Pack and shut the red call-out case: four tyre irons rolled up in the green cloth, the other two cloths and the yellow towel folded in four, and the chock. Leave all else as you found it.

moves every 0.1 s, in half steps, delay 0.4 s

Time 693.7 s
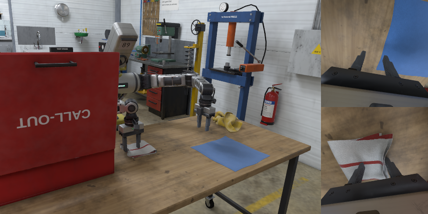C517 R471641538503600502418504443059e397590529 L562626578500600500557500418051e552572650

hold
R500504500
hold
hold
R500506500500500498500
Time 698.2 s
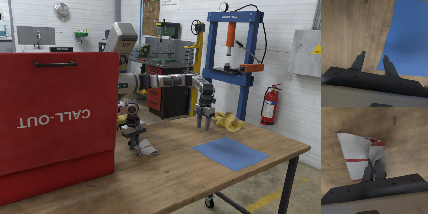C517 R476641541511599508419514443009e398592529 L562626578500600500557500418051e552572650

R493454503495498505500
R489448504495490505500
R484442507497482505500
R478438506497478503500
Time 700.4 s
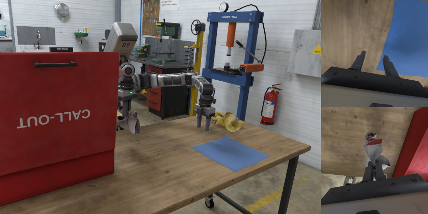C517 R462600544501600498445499417007e393561531 L562626578500600500557500418051e552571650

R449474497482474488500
R448476495482474488500
R448478493482472490500
R447480491481472492500
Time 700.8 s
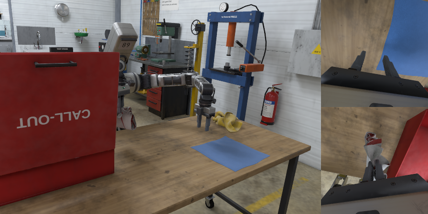C517 R454596544508599489457494410007e384561531 L562626578500600500557500418051e552571650

R437484489484472499500
R427488487489472506500
R422492481489470512500
R419496479489470514500
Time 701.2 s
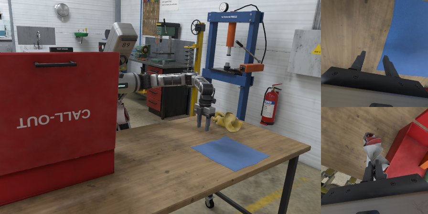C517 R443591543520595478475484405007e369562533 L562626578500600500557500418051e552571650

R419498477489470514500
R418500474489470514500
R418500474488470516500
R418500474488470516500
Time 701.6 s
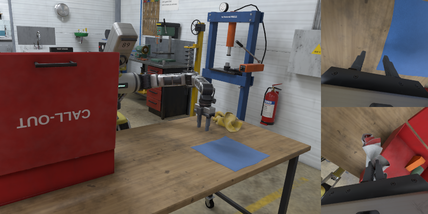C517 R425588539521594473500473404007e349568540 L562626578500600500557500418051e552571650

R420502473489470514500
R420506473489470514500
R424512474493474515500
R426516472497480514500
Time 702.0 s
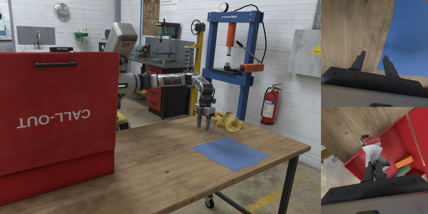C517 R409588534518594470521467408007e339573547 L562626578500600500557500418051e552571650

R428520472503486513500
R430524475507490514500e479518532
R432528475509492514500e484518527
R434530474509492514500e488514528
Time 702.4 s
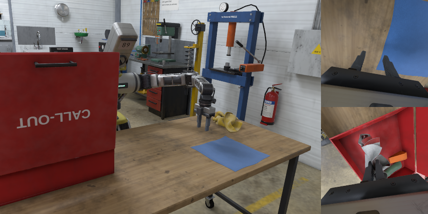C517 R390591527514594468544465417007e325580562 L562626578500600500557500418051e552571650

R438536475509492514500e488510526
R443542480510492512500
R458546485510494508500
R471548492512498502500
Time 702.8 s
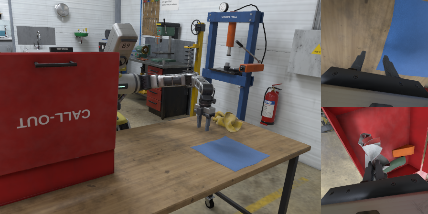C517 R375597521507597475553475419007e321583569 L562626578500600500557500418051e552571650

R484550497513500499500
R494552501513500499500
R500554502513500499500
R502552498513500499500
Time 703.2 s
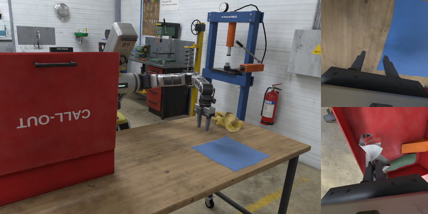C517 R365606518502599484557485419007e319584573 L562626578500600500557500418051e552571650

R506544491508498500500
R512536484504498501500
R514530481503500503500
R515528479
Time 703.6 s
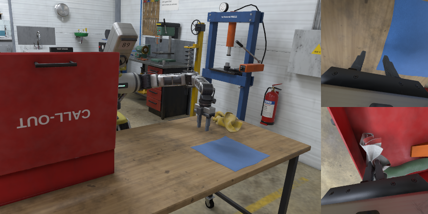C517 R365618518504600493557492418007e318584575 L562626578500600500557500418051e552571650

R515526477502500502500
R515526477502500502500
R515524479504500501500
R514524481504500501500
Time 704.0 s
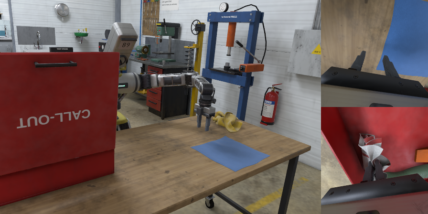C517 R367625514502600496557496418007e320583570 L562626578500600500557500418051e552571650

R514526483503500503500
R512526484
R509526488
R506526493
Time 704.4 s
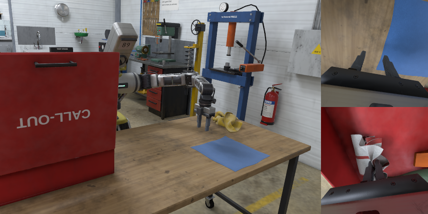C517 R371631509501600499557498418007e323582565 L562626578500600500557500418051e552571650

R503524495
R501520496
R500516500
hold
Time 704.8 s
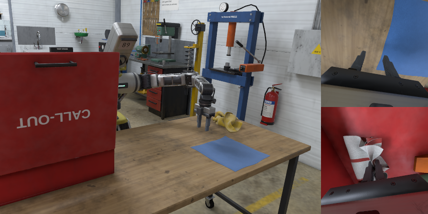C517 R373637507500600500557500418007e325582561 L562626578500600500557500418051e552571650

hold
hold
R500508500502500502505
R502504498502500502517
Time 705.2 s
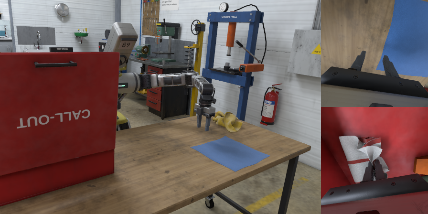C517 R373638506501600499557499418007e326582561 L562626578500600500557500418051e552571650

R506502493
R508496490500500500516
R509496488
R509498486500500500516
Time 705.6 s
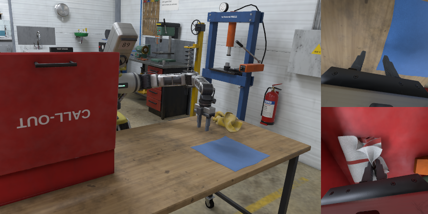C517 R373638506500600500557500418023e326582561 L562626578500600500557500418051e552571650

R512498484
R511498486500500500516
R511498486
R509498486
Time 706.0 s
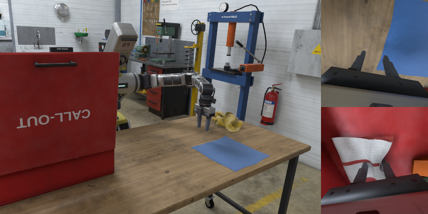C517 R375638503500600500557500418054e327582558 L562626578500600500557500418051e552571650

R506500491
hold
hold
R498488500 L499502496
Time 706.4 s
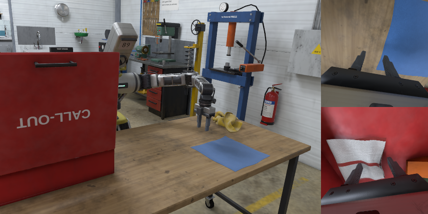C517 R377638500500600500557500418072e330582555 L562626578500600500557500418051e552571650

R498474500500500500497 L498504489500500500503
R500458500 L496508481
R500444502 L494512472
R503438505 L493518466
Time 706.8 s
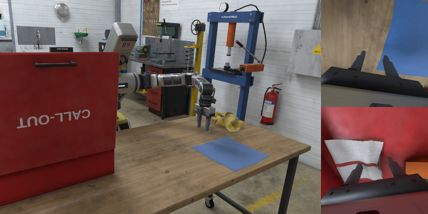C517 R378637499500600500557500418072e331582554 L562626578500600500557500418051e552571649

R506436509500500500495 L490520459498500500500
R513436517496500499500 L489522455498500498500
R521434525490500498497 L491520455498500498503
R533438538486500497500 L491520463
